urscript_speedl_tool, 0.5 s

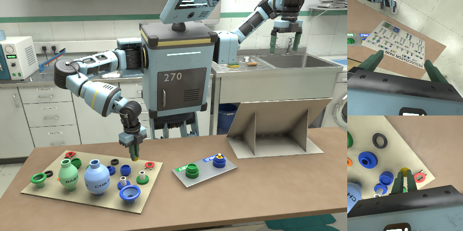R -174 633 922, 0 100 0, 68 0 73, 11. L 488 235 1160, 0 100 0, 95 0 30, 110. Base. Camera 700, 0 43 90, 100 1 0

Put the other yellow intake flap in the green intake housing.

speedl(in_tool([-0.224, 0.115, -0.031, 0.00, 0.00, 0.00]), a=5) # right
rq_move(234) # right
speedl(in_tool([0.000, 0.000, 0.000, 0.00, 0.00, 0.00]), a=5) # left
rq_move(0) # left
set_base([0.000, 0.000, 0.000])
